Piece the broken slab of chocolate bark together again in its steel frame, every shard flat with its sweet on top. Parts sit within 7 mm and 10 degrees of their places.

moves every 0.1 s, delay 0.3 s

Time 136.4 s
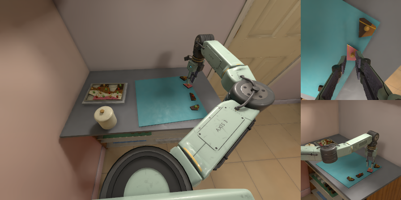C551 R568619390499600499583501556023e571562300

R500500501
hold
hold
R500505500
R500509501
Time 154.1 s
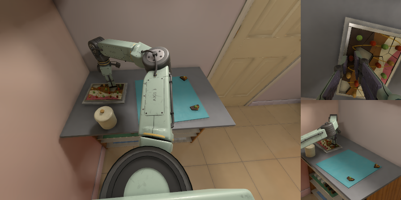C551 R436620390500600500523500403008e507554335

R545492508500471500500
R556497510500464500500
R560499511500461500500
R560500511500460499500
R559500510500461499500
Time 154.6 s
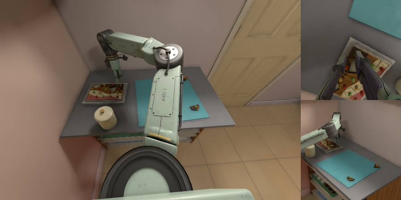C551 R454615393500600500560501420023e521551332

R560500510499461499500
R560500511499460499500
R560501511500460500500
R559501510500461500500
R561500511500460499500
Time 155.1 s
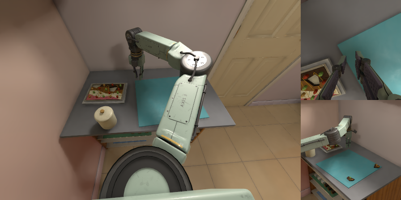C551 R488615399500600500599500483023e540555325

R560500511500460500500
R561500511500460500500
R560500510501460499500
R560500511501460499500
R560502511500460499500
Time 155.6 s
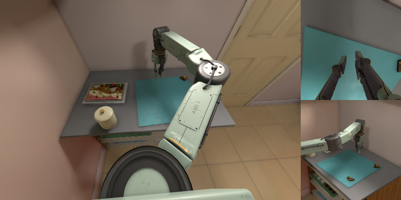C551 R524615405499600500579501561023e551559319

R559504511500460499500
R556506510500463499500
R550509509500466499500
R536510507501475499500
R520508504501485499500
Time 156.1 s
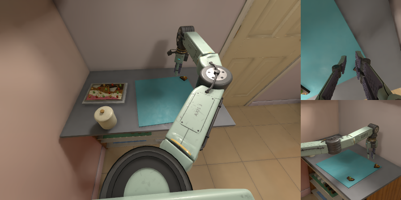C551 R557617410499600499520501598023e551563320

R509504502500493499500
R502502502
hold
hold
hold
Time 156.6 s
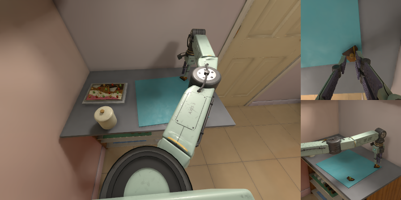C551 R565620411500600499499501600023e547566323

hold
R500504500
R500509500
R500512500
R500511500500500500496
R500508500
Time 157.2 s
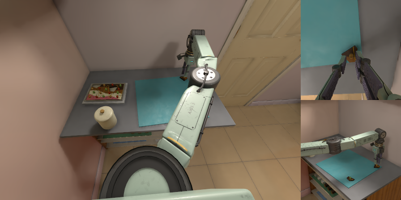C551 R565622412500600500500500600023e548566323

R500506500
hold
hold
R500500500500500500490
hold
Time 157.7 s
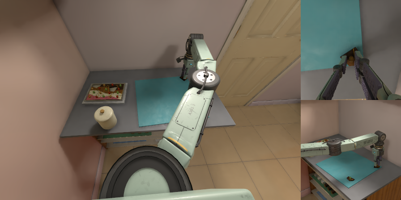C551 R565626412500600500500500600019e548568323

hold
hold
hold
hold
R500494500
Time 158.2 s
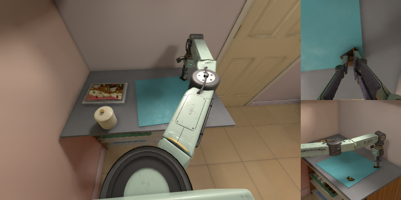C551 R565626412500600500500500600011e548568323

R500488500
R496482499501502500500
R489479498500505500500
R474480494500511500500
R457486490500518500500
R445492486500524501500
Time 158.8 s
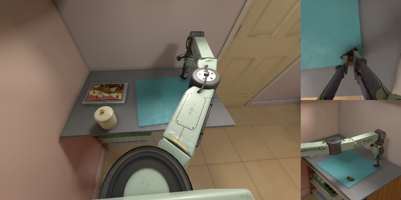C551 R563620411500600500502500600011e549565322

R437497484500528501500
R433500484500529501500
R433500484499530501500
R433500484499529501500
R433501484500529501500
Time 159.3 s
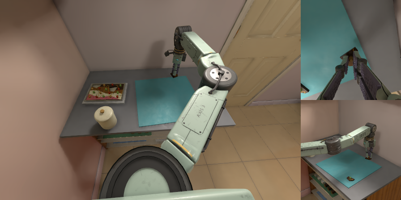C551 R536615405501600501541499591011e555560316

R432500483500530501500
R433500484499530501500
R434500484500529501500e476497515
R434500484500529501500
R435500484500529501500
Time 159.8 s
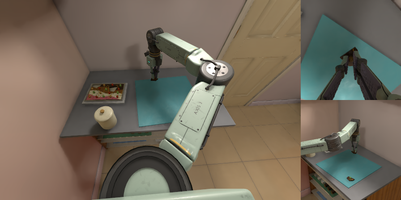C551 R500615396501600500583499556011e547556321

R435500484500529500500
R433501484500529500500
R435502485500529501500
R442504486500526501500
R453505488500521501500
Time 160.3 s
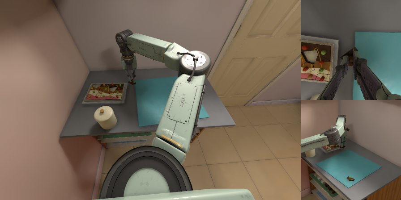C551 R463615388501600500600499504011e529553330

R470504492500514501500
R485503496500507500500
R494502499500503500500
hold
R501500500500500501500
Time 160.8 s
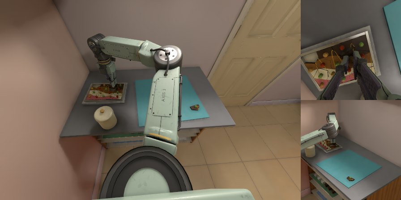C551 R438617382501600500594500465011e514552334

R501499500
R500500500
R500503500
R500507500
R501510501
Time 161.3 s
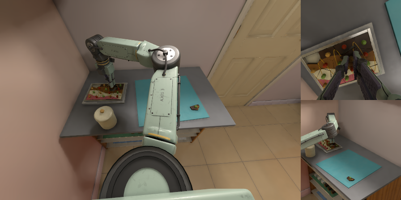C551 R437617382500600500594500465011e514553334

R500510500
R500509500
R500507500
R500505500
R500503500
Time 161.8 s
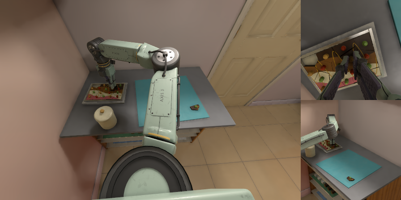C551 R437622382500600500594500465011e514555334

R500502500
hold
hold
R500501500500500500508
hold
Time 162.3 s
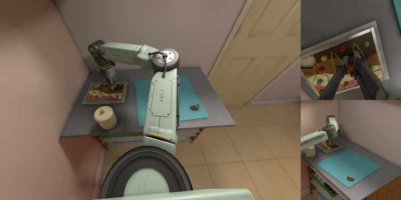C551 R437623382500600500594500465011e514556335

hold
hold
R500499500500500500504
hold
R500497500500500500487
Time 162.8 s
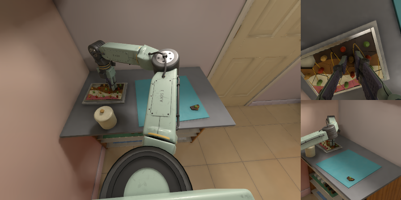C551 R437624382500600500594500465019e514556335

R500493500
R502488500
R506484499
R517483495500499500513
R532486490500497500500
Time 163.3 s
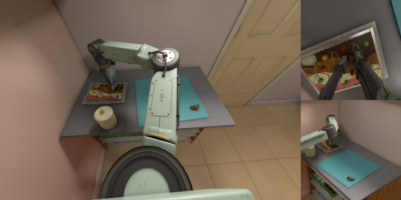C551 R438621382500600500594500465010e515554334

R546491487500496500500
R554496485499496500500
R560499483499496500500
R561501482499495500500e553500472
R561501482500495499500e550502469
